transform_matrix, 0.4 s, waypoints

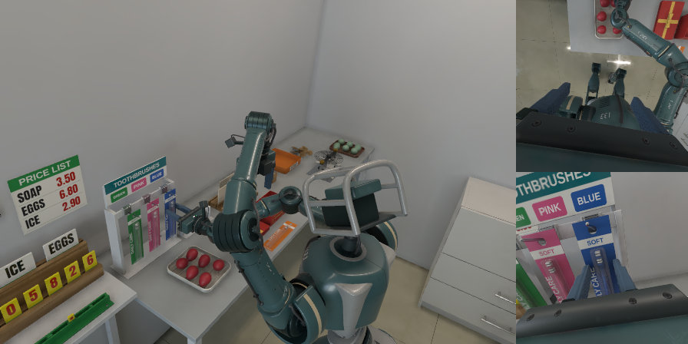R 687 124 200, 98 17 4, 17 -99 1, 40. L 294 117 475, 0 0 -100, 0 -100 0, 110. Base. Camera -274 773 1040, 56 -66 -50, -73 -68 8
right matrix: -0.043 0.168 0.985 0.687 -0.001 -0.986 0.168 0.124 0.999 0.006 0.043 0.200; gripper: 0.040
left matrix: 1.000 0.001 -0.004 0.294 0.001 -1.000 -0.004 0.117 -0.004 0.003 -1.000 0.475; gripper: 0.110
base: 0.000 0.000 0.000

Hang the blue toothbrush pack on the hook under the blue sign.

right matrix: -0.044 0.168 0.985 0.649 -0.001 -0.986 0.168 0.118 0.999 0.006 0.043 0.205; gripper: 0.070
